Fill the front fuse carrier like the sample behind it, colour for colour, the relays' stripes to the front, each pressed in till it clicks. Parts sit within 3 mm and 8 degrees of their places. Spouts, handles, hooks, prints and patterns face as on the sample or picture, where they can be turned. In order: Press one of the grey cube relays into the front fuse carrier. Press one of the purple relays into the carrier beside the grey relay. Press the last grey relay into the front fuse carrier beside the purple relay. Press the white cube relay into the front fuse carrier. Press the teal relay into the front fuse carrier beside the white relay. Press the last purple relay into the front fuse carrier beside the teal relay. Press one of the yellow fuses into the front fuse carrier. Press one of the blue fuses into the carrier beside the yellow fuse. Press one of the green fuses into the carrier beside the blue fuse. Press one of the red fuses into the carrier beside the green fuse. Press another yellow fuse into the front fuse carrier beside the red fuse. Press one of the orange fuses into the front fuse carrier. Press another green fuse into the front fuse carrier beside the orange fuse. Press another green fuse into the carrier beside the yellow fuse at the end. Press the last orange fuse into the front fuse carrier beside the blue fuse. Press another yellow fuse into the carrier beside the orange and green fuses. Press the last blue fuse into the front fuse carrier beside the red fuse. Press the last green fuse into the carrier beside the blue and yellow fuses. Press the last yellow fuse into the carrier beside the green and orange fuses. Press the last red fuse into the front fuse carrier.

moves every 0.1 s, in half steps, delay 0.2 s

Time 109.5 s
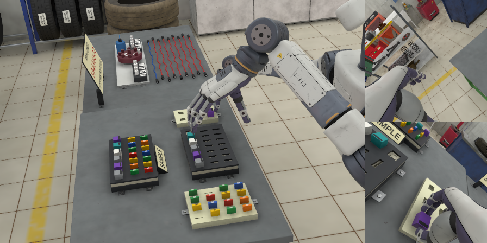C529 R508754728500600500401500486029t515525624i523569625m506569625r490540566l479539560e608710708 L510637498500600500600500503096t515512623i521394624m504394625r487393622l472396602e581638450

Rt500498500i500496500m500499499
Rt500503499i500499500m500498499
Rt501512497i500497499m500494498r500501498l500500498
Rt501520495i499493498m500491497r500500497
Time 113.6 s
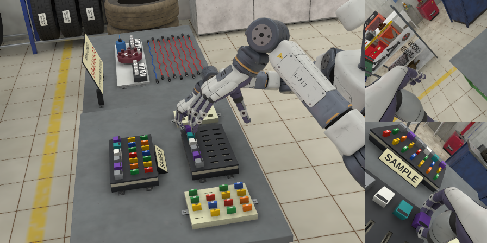C529 R485749687499600502402500483022t515528624i524565625m507565625r490543556l478541551e589715701 L510637497500600500600500503096t515512623i521394624m504394625r487393622l472396602e581638450

R504548501i497482494
R503554503
R503550500
hold
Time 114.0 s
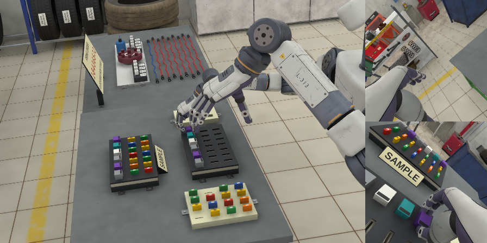C529 R485751687498600502401498483021t515528624i523564625m507564625r490543556l478541551e590716701 L511637497500600500600500503096t515512623i521394624m504394625r487393622l472396602e581638450

hold
hold
R501534501t502519495i499491498m499490497
R501522501t500501500i500500501m500500501
R500510500t500498500i500502500m500502500
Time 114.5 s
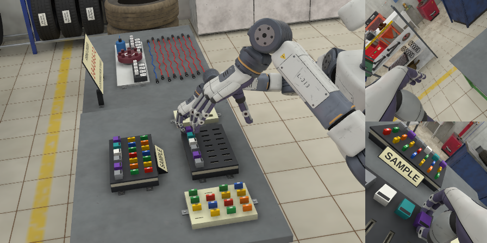C529 R485751687497600502401498483022t515528624i523564625m507564625r490543556l478541551e590716700 L511637497499600500600501503096t515512623i521394624m504394625r487393622l472396602e581639450

R500494500t500496500i500504500m500504500
R500472500t500495500i500507500m500507500r500499502l500499501
R501456499t500495500i500506500m500506500r500497503l501497503
R503456492501496501500t500497501i500503500r500499505l500498505
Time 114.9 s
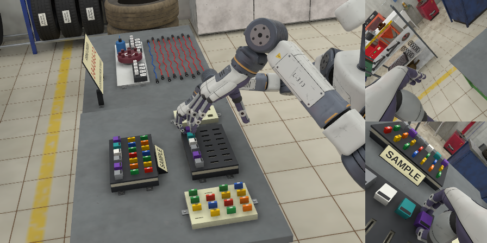C529 R485750687500600502402500483031t515523624i523569625m506569626r490543556l478541551e589715701 L510637498500600500600500503096t515512623i521394624m504394625r487393622l472396602e581638450

R506464477500490500500r500499503
R514480446500476500500t500501500r500500502l500500502
R524492417499464499500t501507500i500494500m500494500r500499506l501500504
R533500388499452499500i500490500m500489500
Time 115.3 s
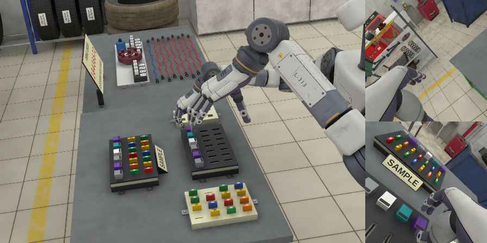C529 R486743682499600502403500476037t515520625i523573625m507573625r490541561l478539556e588713702 L510637498500600500600500503096t515512623i521394624m504394625r487393622l472396602e581638450

R536498374499446499500t500505500i500495500m500495500
R537500367500442500500t500505500i500495500m500495500r500500501
R537500367499442499500t500504500
R539502369499442499500t500501500i500499500m500499500
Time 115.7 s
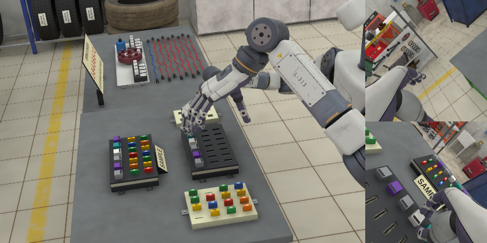C529 R493743659499600502417500444022t515527625i523565625m507565626r490540566l479539559e587715700 L510637498500600500600500503096t515512623i521394624m504394625r487393622l472396602e581638450

R539500369497442500500t501510498i500495499m499494498r500500499l500500499
R540500367497442500500t500502500i500499500m500499500r499500500l500500501
R539500369499442499500r499500500l500500501
R539500366499442499500r500500501
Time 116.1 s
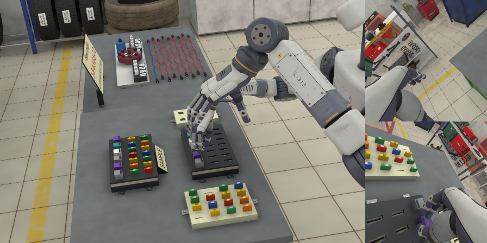C529 R502743630499600501450500414012t516534624i523561625m506560625r490540566l479539560e579720693 L510637498500600500600500503096t515512623i521394624m504394625r487393622l472396602e581638450

R537500367499444499500m500501500
R536500369499444499500
R537500373499444499500r500500499
R534500384499450499500
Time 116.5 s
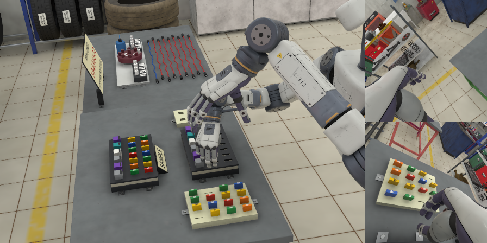C529 R508743607499600500482500402015t515532625i523562625m506562625r490540567l479539560e567723680 L510637498500600500600500503096t515512623i521394624m504394625r487393622l472396602e581638450

R529504401499458499500e456512425
R520514435500472500500
R510526465500484500500
R504542490
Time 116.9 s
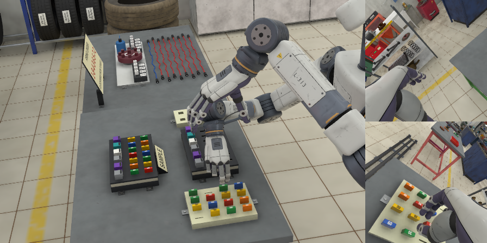C529 R514744586500600501513501401015t515532625i523562625m506562625r490540566l479539560e558726666 L510637497500600500600500503096t515512623i521394624m504394625r487393622l472396602e581638450

R501554499
R500550503
R499536501
hold
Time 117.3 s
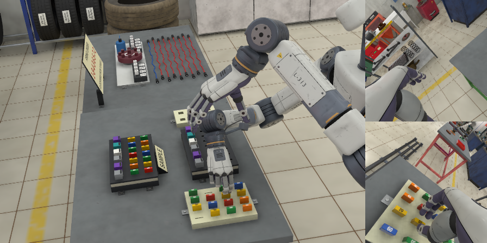C529 R515753586500600500514500401015t515532625i523562625m506562625r490540566l479539560e561729665 L510637498500600500600500503096t515512623i521394624m504394625r487393622l472396602e581638450

R500506500
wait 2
R500500500t500506500i500495500m500495500
hold
Rt500506500i500494500m500495500
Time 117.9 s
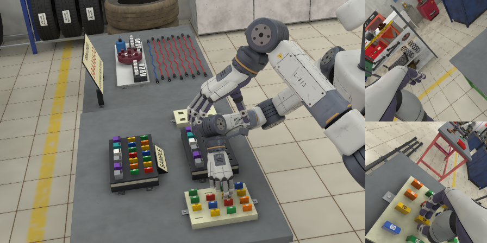C529 R515755586500600500514500401015t515532625i523561625m506562625r490540566l479539560e562729665 L510637498500600500600500503096t515512623i521394624m504394625r487393622l472396602e581638450

Rt500501500i500494500m500495500
Rt500505498i500498499m500498499l500500499
Rt501511496i499496498m500496498r500500498l500500498
Rt502518494i499495497m499495497r500500497l501500497
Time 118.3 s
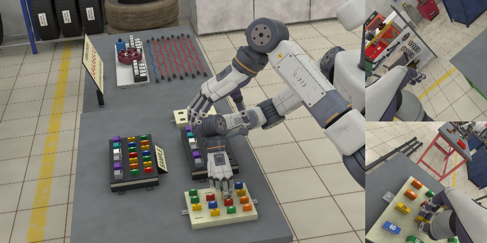C529 R515755586500600500514500401006t515535625i524556626m507556626r490540566l479539560e562729665 L510637498500600500600500503096t515512623i521394624m504394625r487393622l472396602e581638450

Rt501517494i498493497m499493496r500500497
R500490500i498492497m499492496r500500497l501501497
R500470500i498491497r500500497
R499448501500502500500r500500497l501501498
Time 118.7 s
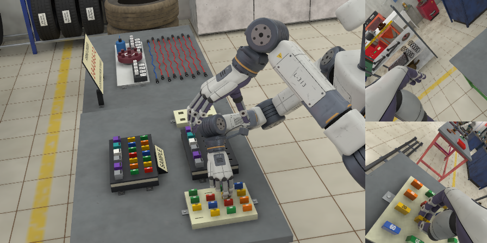C529 R515755586500600500514500401004t515538624i523557625m506557625r490540562l479539557e562729665 L510637498500600500600500503096t515512623i521394624m504394625r487393622l472396602e581638450

R499430507500506500500r500500497l500500498
R496432527500524500500
R491446557500548500500r500501497l500500498
R487468586499574499500
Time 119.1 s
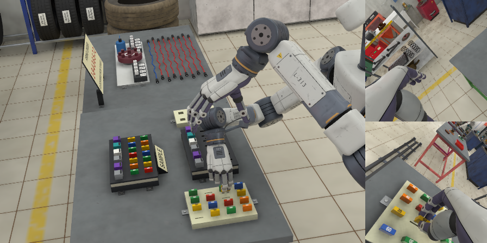C529 R514744587500600500511500401004t515538624i523557626m506557625r490540559l479540554e559726667 L510637497500600500600500503096t515512623i521394624m504394625r487393622l472396602e581638450

R484484609499594499500
R484496623500606500500r500501499l500501499e590504580
R484500626500610500500
R483502624500612500500
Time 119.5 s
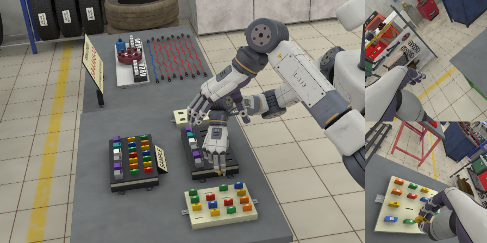C529 R511738607500600500451500413004t515538624i523557626m506557625r490541557l479540552e572725683 L510637498500600500600500503096t515512623i521394624m504394625r487393622l472396602e581638450

R480500624501612501500r499501499l500501499
R480500624501612501500
R481502626501612501500e535512507
R481502626501612501500
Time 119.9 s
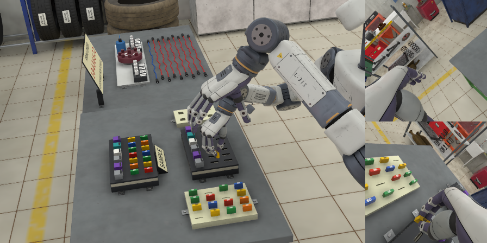C529 R508738632499600499404499471004t515538624i523557626m506557625r490542556l478542551e586725692 L510637498500600500600500503096t515512623i521394624m504394625r487393622l472396602e581638450

R481502626501612501500
R481502626503612500500
R481504626501612499500
R484502614501604499500
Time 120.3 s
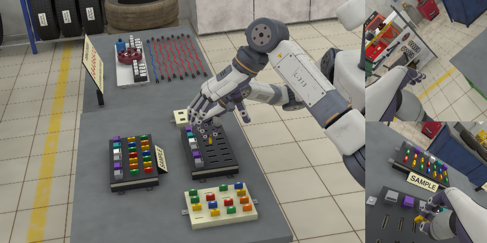C529 R505738654498600500407498536004t515538624i523557626m506557625r490542556l478542551e588728690 L510637498500600500600500503096t515512623i521394624m504394625r487393622l472396602e581638450

R486502590501584499500
R488502571501568499500e466482500
R487502564501560499500e467424552
R490506564501556499500e470390578
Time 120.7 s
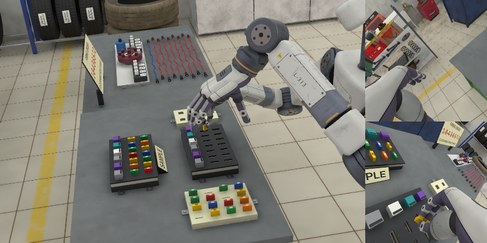C529 R501738676498600501451498587004t515538624i523557626m506557625r490542556l478542551e581728686 L510637498500600500600500503096t515512623i521394624m504394625r487393622l472396602e581638450

R493514564501554499500e476398564
R497530545500538500500e489446531
R499540521500518500500e499488507
R500540503e504508499
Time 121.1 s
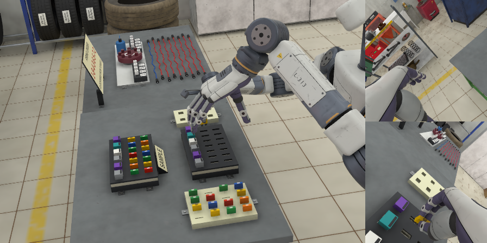C529 R500741688499600503484497599004t515538624i523557626m506557625r490542556l478542551e577710698 L510637498500600500600500503096t515512623i521394624m504394625r487393622l472396602e581638450

R500532497
R501518499
R500508500
hold
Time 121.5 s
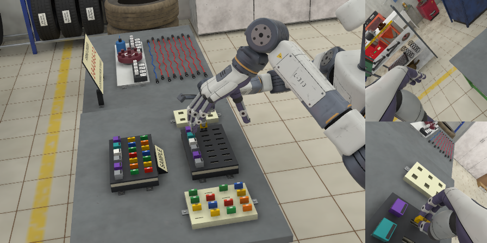C529 R500748688500600502486498599004t515538624i523557626m506557625r490542556l478542551e578712698 L510637497500600500600500503096t515512623i521394624m504394625r487393622l472396602e581638450

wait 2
R499500499
R499502499501500501500
hold
R499504499
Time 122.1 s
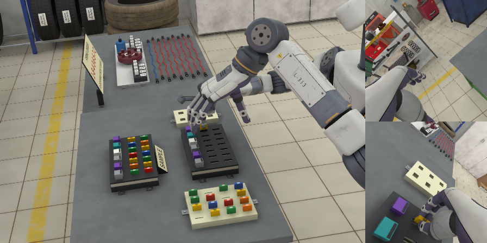C529 R499748688499600502486498599004t515538624i523557626m506557625r490542556l478542551e578712698 L510637498500600500600500503096t515512623i521394624m504394625r487393622l472396602e581638450

R500506500
R500508500
R500508500
R500508500
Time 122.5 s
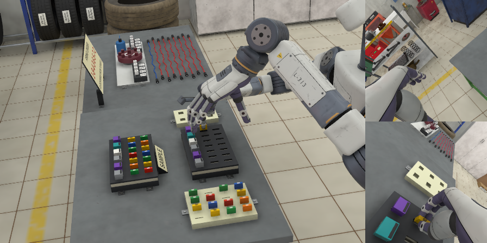C529 R499749688499600503486497599004t515538624i523557626m506557625r490542556l478542551e578712697 L510637498500600500600500503096t515512623i521394624m504394625r487393622l472396602e581638450

hold
R500506500
hold
hold
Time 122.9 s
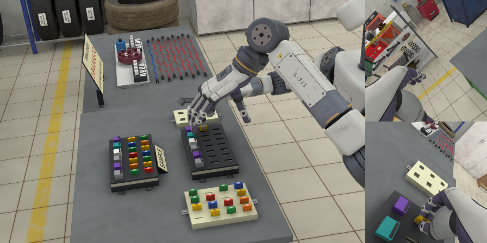C529 R499749688499600503486497599004t515538624i523557626m506557625r490542556l478542551e578713697 L510637497500600500600500503096t515512623i521394624m504394625r487393622l472396602e581638450

R500516500t503525489i498486494m499488494r500501501l501500501
R503526500t505537480i496479490m499482490
R503534500t505538479m499481490r500501500
R501538499499500499500i495479490m499481490l500500499
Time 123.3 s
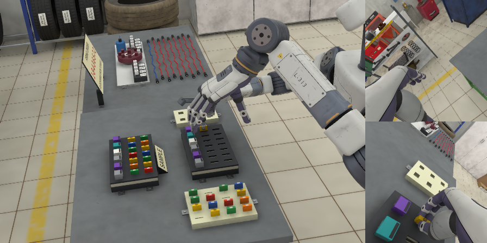C529 R499750688499600503486497599003t515538624i524556625m505556625r490542556l478542551e578713697 L510637497500600500600500503096t515512623i521394624m504394625r487393622l472396602e581638450

R501536499
Rt505538478i495480491
hold
hold
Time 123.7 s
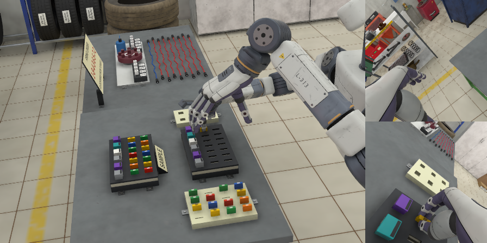C529 R500752688497600504486496599002t516539624i525556625m508556625r490543556l478542551e579714697 L511637497500600500600500503096t515512623i521394624m504394625r487393622l472396602e581638450

R499520501t502521492i497490496m498490496
R499512501t499500500i499500500m500499500
R499506501t499498500i499502500m500502500
R500498500499500499500t500497500i500504500m500504500
R500478500t500495500i500505500m500505500r500499502l500499501
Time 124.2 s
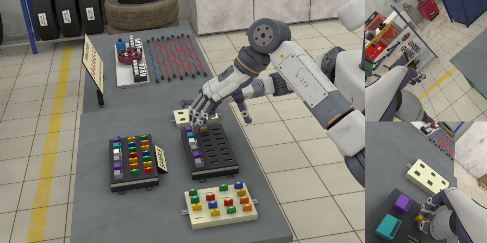C529 R500752688498600503486497599005t516537624i525557626m508557625r490543556l478542551e579714697 L510637497500600500600500503096t515512623i521394624m504394625r487393622l472396602e581639450

R501460499t500495500i499504500m499504500r500500504l501497503
R501454493500494500500t499497500m498502500r500499504l500499504
R504460484500486500500r500499503l500499503
R510476462500462500500r500497504l500501504
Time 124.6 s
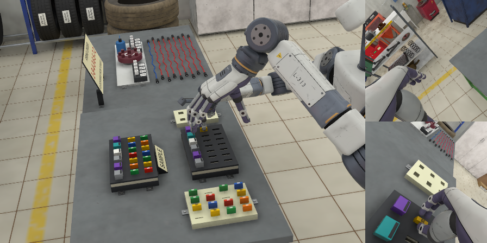C529 R500747688499600503486497599015t515532624i524562626m508562625r490543559l478540553e578712698 L510637498500600500600500503096t515512623i521394624m504394625r487393622l472396602e581638450

R519490436499434499500r500498504l501499504e535476530
R529500410499408499500l501499504e548466540
R533498394499394499500r500500502
R534500387499388499500r500500502
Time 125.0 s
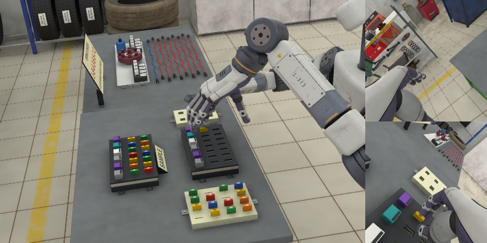C529 R502743679498600502455497589016t515531624i523562626m506562625r490540564l478539558e584708703 L510637498500600500600500503096t515512623i521394624m504394625r487393622l472396602e581638450

R533500386499386499500
R533502383499384499500
R533502386497384500500
R534500384497384500500
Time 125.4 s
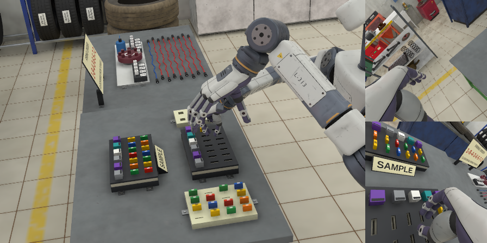C529 R509743657499600501406498535016t515531624i523562626m506562625r490540566l479539560e591701709 L510637498500600500600500503096t515512623i521394624m504394625r487393622l472396602e581638450

R533500386499384499500
R532500384499384499500
R530500383499384499500
R530500383499384499500
